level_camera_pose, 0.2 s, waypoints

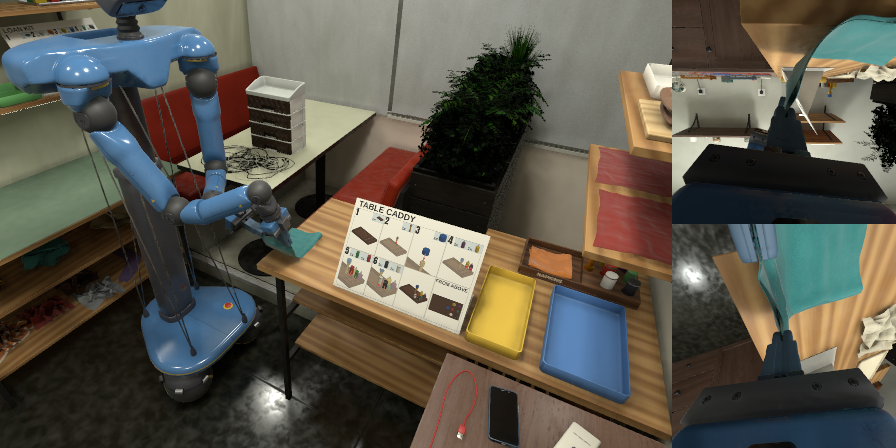R -149 812 1082, 31 94 15, 46 -29 84, 2. L -243 807 1133, 84 26 -47, 52 -17 84, 2. Base. Camera 915, 1 56 83, 100 -2 0
R463703521531594515546471584002 L439702533584526453552483584002 B500500500

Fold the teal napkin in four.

R463703521531594515546472584000 L439702533584526453552483584001 B500504500
